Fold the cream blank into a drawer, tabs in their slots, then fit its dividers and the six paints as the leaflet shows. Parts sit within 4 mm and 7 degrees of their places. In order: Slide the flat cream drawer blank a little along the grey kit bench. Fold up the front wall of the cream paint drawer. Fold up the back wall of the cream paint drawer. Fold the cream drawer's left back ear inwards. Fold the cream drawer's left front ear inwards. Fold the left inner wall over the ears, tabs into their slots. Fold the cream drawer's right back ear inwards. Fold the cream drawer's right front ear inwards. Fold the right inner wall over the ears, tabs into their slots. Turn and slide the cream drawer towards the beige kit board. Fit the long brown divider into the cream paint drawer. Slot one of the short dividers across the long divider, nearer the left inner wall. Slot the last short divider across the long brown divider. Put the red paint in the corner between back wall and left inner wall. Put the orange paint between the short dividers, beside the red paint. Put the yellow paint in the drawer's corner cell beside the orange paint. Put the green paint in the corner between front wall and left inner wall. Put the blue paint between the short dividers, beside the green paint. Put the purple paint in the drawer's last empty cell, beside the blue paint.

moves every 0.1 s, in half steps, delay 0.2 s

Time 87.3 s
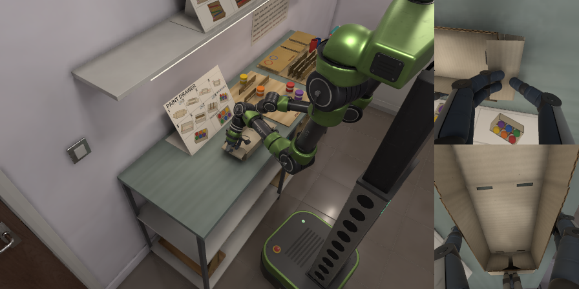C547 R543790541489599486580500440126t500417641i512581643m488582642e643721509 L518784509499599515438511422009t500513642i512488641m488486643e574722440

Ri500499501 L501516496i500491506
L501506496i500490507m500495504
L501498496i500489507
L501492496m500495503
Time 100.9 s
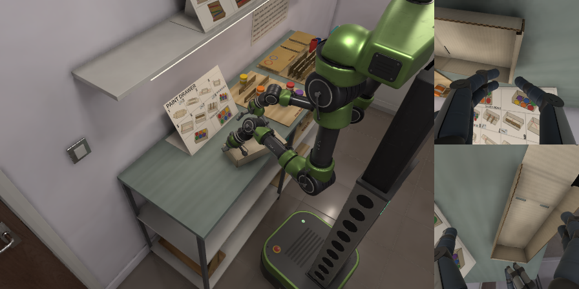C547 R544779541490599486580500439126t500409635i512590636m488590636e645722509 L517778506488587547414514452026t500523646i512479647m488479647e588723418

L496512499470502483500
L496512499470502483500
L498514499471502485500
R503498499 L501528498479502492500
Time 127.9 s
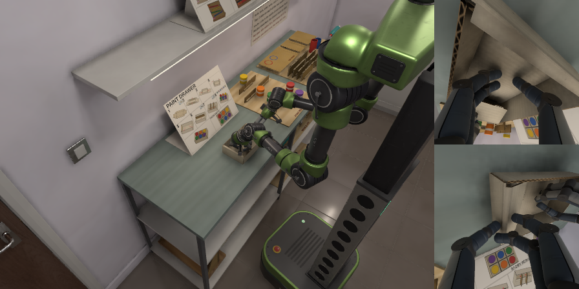C547 R549786546449584485458460419004t500481646i512516647m488487628e649722508 L530796521511592536401505516019t500519646i512484645m488482647e583723426

R499508497536492496500t500502499
R499508497534490495500m500499498
R500508500523478496500
R499508504511466498500m500499498 Li500478507
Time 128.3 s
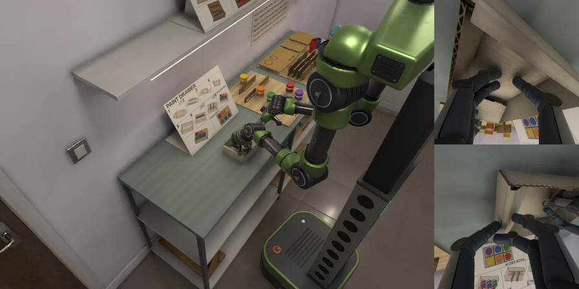C547 R549786546450587501461479410003t500481645i512516647m488486626e651723506 L530796521511592536401505516019t500519646i512484645m488482647e583723426

R501508504504458499500
R501510504500454500500
R501510504500454500500t500501500m500499498
R499510504501456498500 Li500477507
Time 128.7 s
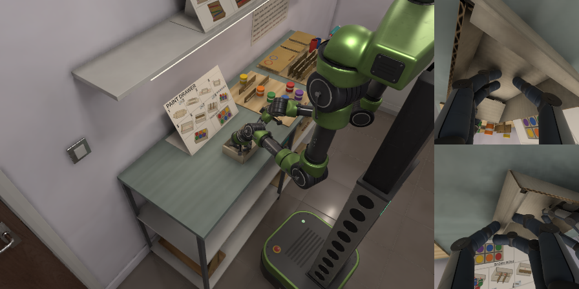C547 R549786545451587498479486403004t500480645i512518648m488485624e653723505 L529796521511593536401505516019t500519646i512484645m488482647e583723426

R499510504501456498500
R497510503501458498500i500494498
R497510503498470499500
Ri499493498
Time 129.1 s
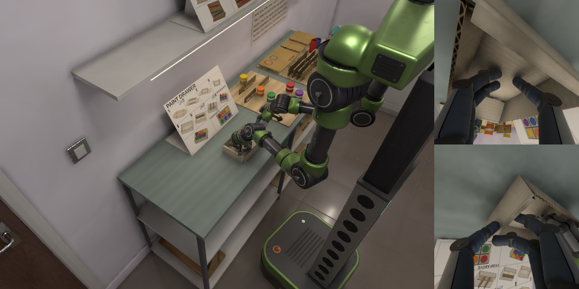C547 R550787545453587487503487401006t500480645i512520649m488485623e655723505 L530796521511593536401505516019t500519646i512484645m488482647e583723426

hold
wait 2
Rm500497496
hold
Ri500495499m500497496
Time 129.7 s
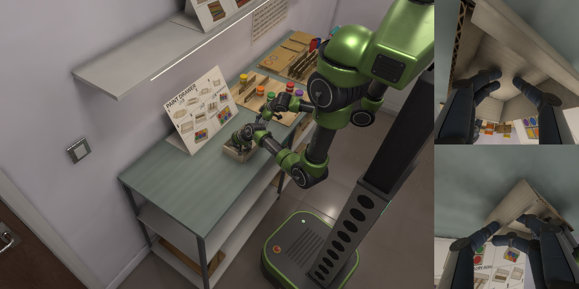C547 R550787546454587483511486402006t500479645i512522649m488484622e655723505 L530796521511593536401505516019t500519646i512484645m488482647e583723426

Rm500497496 Li500476507
Rt500501500
Rm500498497
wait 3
R494520500502498501500
R494528498504500499500
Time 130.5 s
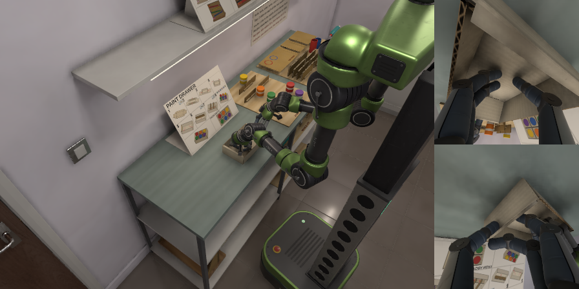C547 R550787546455587482512486402005t500479645i512522649m488480616e655723505 L530796521511593536401505516019t500519646i512484645m488482647e583723426

R494536498506498500500
R497538497507496498500
R498534499506492500500
R500528500503486499500
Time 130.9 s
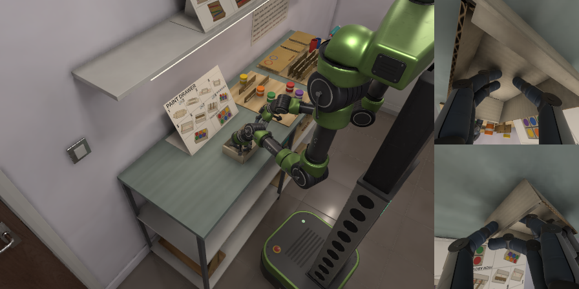C547 R549789546453587485511489401008t500477645i512524649m488480616e655723505 L530796521510592537401505516019t500519646i512484645m488482647e583723426

R500522500501482498500m500499498 Li500475507
R500518500501480496500
R498518499501484496500i500494499
R498518499m500500498
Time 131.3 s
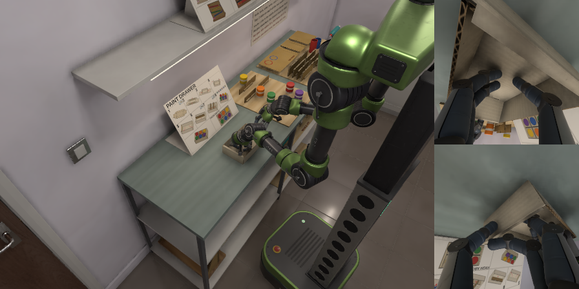C547 R549789546454587485517491402010t500476645i512527650m488480615e656723505 L530796521510592537401505516019t500519646i512484645m488482647e583723426

Rt500503500
Rm500500498
hold
R499516497
R499510497
R499502497
R499496497
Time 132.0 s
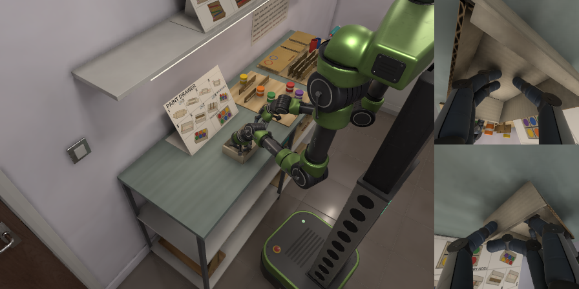C547 R549789546454588484518492402011t500476646i512528650m488479612e655723505 L530796521510592537401505516019t500519646i512484645m488482647e583723426

R498492499
R498492499500492500500i500496499m500500498
Li500477507
Rt500504499
